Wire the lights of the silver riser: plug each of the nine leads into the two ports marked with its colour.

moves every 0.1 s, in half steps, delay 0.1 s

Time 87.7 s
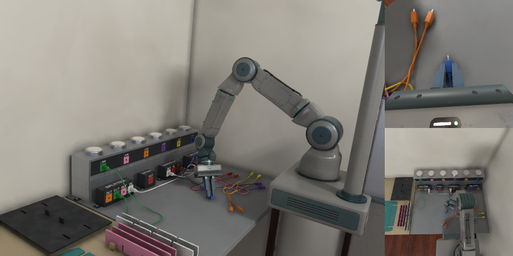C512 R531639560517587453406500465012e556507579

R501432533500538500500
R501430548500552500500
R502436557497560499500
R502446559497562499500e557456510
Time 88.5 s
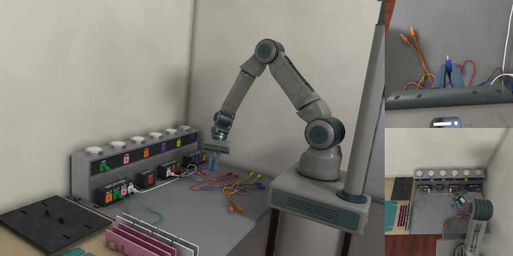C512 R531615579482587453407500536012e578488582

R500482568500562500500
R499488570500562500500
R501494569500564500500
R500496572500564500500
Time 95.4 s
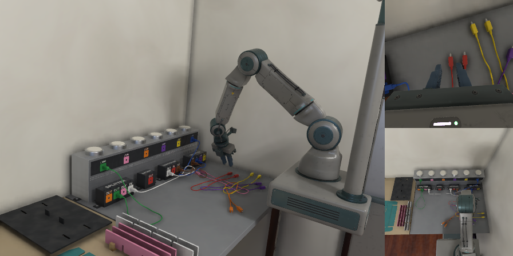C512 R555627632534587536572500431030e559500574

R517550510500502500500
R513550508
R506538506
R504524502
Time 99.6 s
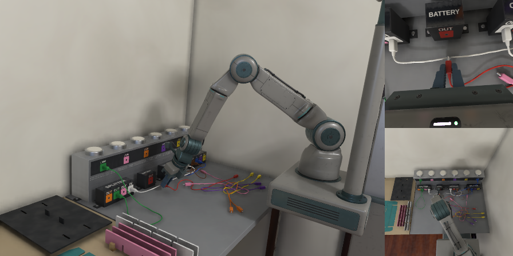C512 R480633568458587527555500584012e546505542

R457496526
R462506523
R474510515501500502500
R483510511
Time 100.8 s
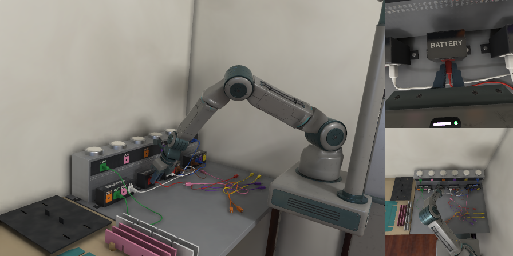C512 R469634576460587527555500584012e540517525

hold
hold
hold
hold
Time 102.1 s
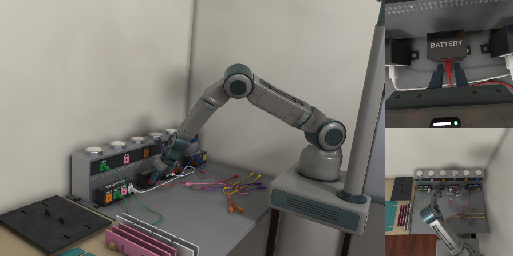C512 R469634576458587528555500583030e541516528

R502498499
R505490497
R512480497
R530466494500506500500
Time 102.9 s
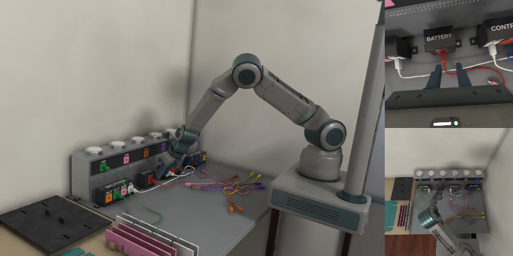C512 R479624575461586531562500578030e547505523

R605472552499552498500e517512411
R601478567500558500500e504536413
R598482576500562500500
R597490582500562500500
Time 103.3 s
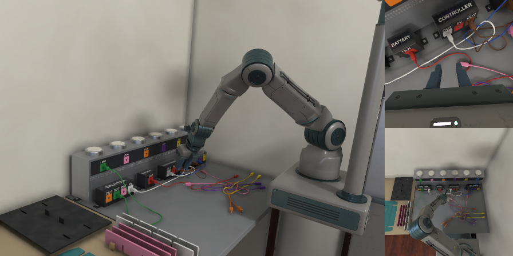C512 R501618584474587543586500552030e552504508

R598496581501562497500
R604500575501562497500e473560485
R606504568500560500500e472556497
R607510563500558500500
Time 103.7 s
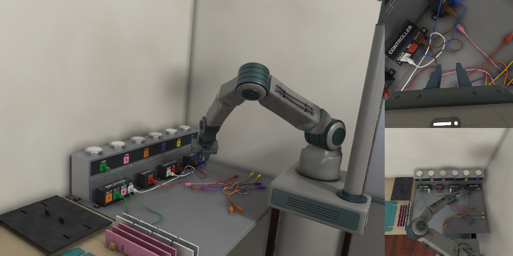C512 R522616600496587550600500509030e547515502

R607516563499558498500
R606522561499556498500
R601528557500554500500e464550553
R591532549500548500500
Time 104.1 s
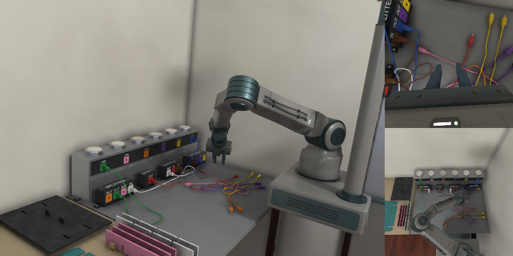C512 R544619613516587547595500467030e541525509

R577534542500540500500
R556528532500528500500
R535520520500518500500
R516508509502510499500
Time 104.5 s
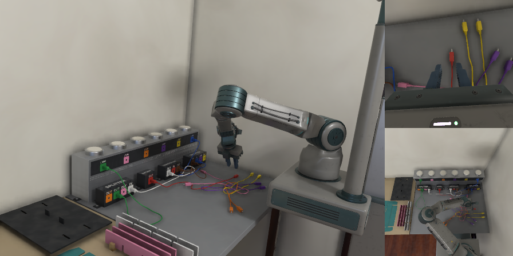C512 R561626622529587540581500441030e535533521

R504502502
hold
hold
R505512504
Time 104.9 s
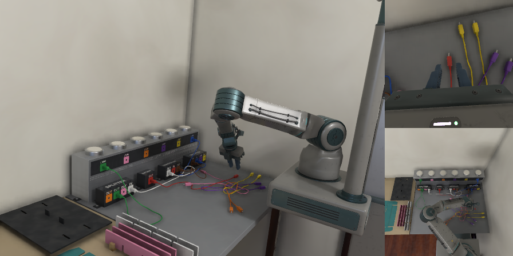C512 R563627623531586540578501437030e534535523

R508524509
R512540514e492524527
R513548515e490530528
R511548512
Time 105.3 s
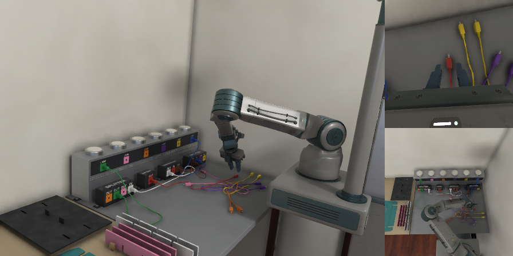C512 R564631625531586540578500438030e533538526

R507538507
R502524503
R500512500498500501470
hold
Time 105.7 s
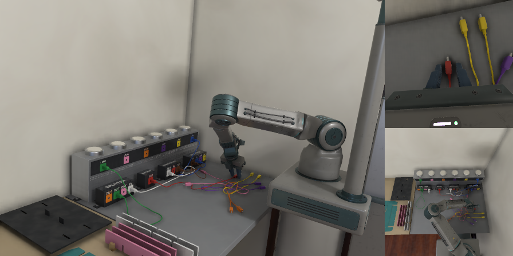C512 R566639627531586540578500438030e532542531

R498504501
hold
R499502503500500500500
R499494503
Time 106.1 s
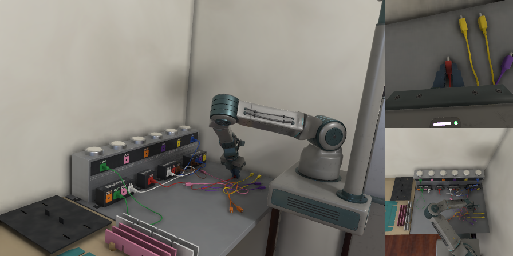C512 R566640626531587539578500437012e532542531

R498480501500498500500
R489454495500488500500
R476434490500476500500
R460424484500460500500e525418459
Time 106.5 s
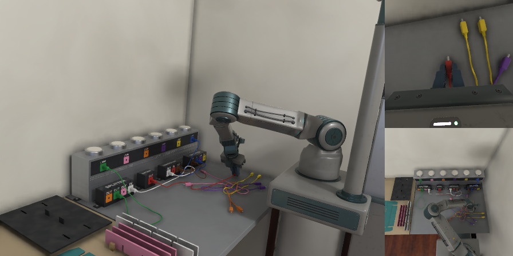C512 R565635626530587540580500440012e533538530

R447426478502446499500
R434436474502438499500
R430450472500436500500
R428466472500434500500e552400513
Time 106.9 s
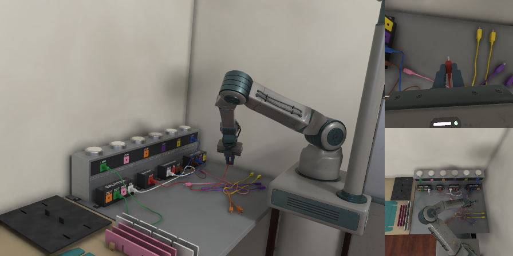C512 R554620622514587548596500472012e540518522

R425476471501434502500e541428511
R421486469501434502500
R414494466502434499500
R410506464502432499500
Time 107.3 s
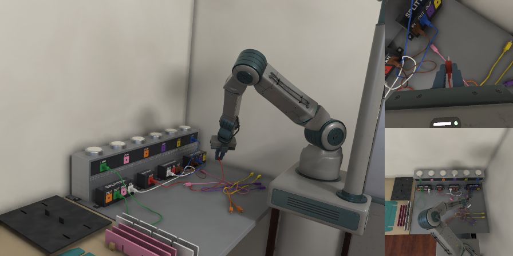C512 R539615616490587549598501519012e548504523

R410516460501432502500
R413528460501436502500
R414542459500442500500
R422552466500450500500
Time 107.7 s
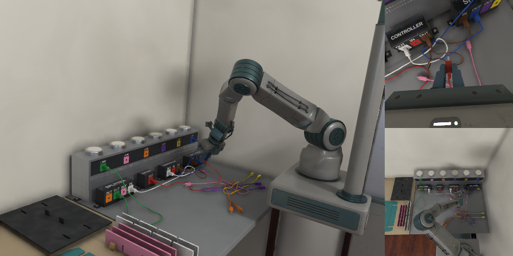C512 R520618608469587539578500562012e544513515

R433554475501462502500
R452544486501476502500
R469528494500486500500
R486512497
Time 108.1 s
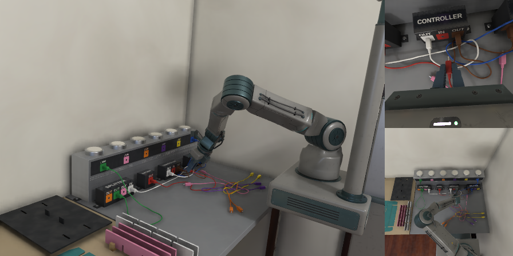C512 R506629602459586529558500582012e539525515

R496504501500498500500
hold
hold
hold
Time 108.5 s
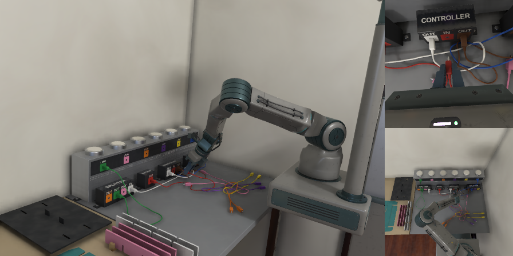C512 R504631602458587528555500583012e538527516

hold
R503498501
hold
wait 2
R488502511
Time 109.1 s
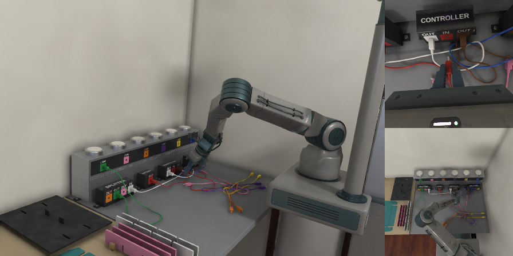C512 R504630602458587528555500583012e538527516

R475504520
R463506527
R459504528
R469510519
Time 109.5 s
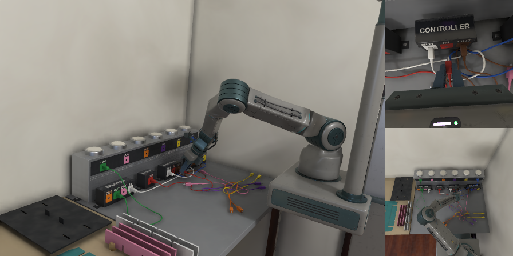C512 R498631606459587528555500583012e537528519

R483516511498502501500
R488512508
R488504508500500500500
R485502510
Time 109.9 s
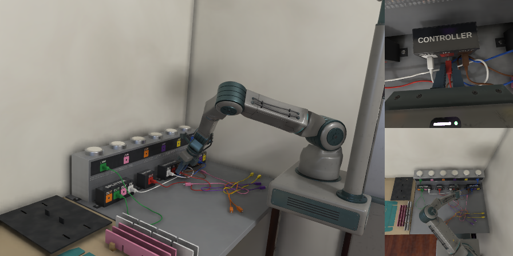C512 R494634609458587528556500583012e535531523

R483500511
R481498515
R480498516
hold
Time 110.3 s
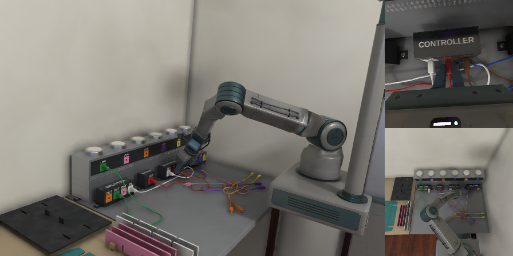C512 R492634610460588527555500583012e535531526

R487498513
hold
hold
R497498507
R504498502
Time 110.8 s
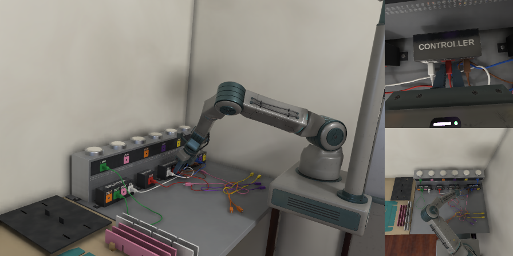C512 R492634610459588526555500583012e535531527

R506498501
R506498501503502501518
R504498499
R502498499500500500500
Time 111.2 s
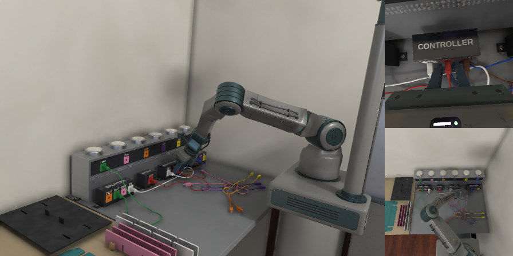C512 R492634611459587528556500583030e535531526

hold
R501498502
R505492497
R510482493500502500500
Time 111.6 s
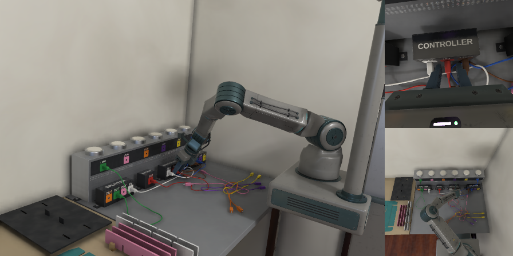C512 R492634611459587528555500583030e535531526

R523468492500504500500e511474481
R540456492500508500500e518460476
R566452494500518500500e523452473
R585454501500528500500e525448473
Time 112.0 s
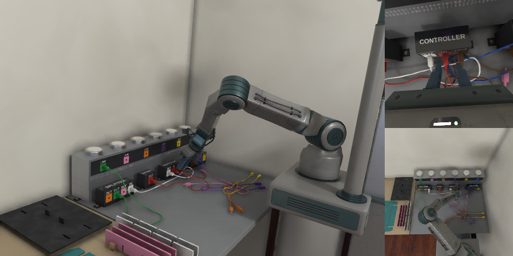C512 R499626609460587529559500581030e537526522

R595460515500540500500e524452486
R598468530499548498500e522456500
R600474544499554498500
R602480547500558500500
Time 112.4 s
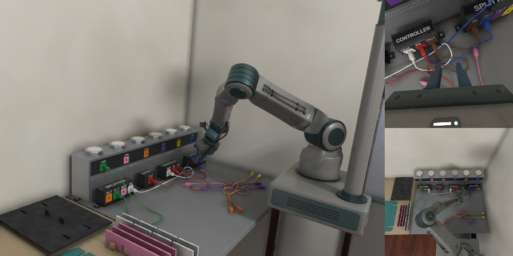C512 R519618613470587540580500559030e542515519

R605488545500558500500
R610496541499558498500
R612500538499556498500
R613504535500554500500
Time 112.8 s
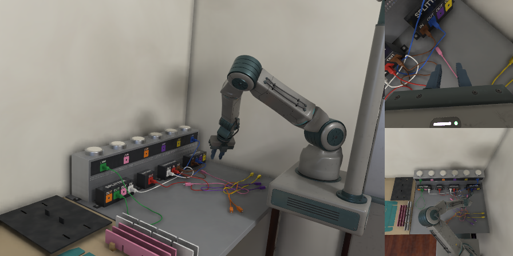C512 R541616622489587549598500521030e545509525

R613510532500554500500e496496548
R611516531499554498500e494504555
R606524532499552498500e491512562
R602530530500550500500e490520567
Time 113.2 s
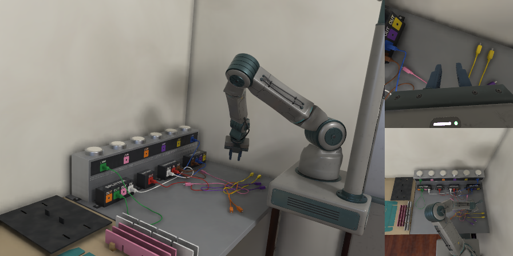C512 R564618628509587549598500482030e544507535

R592534525500544500500e488528564
R578534522499536498500e489532558
R554526516500526500500
R534518511500516500500
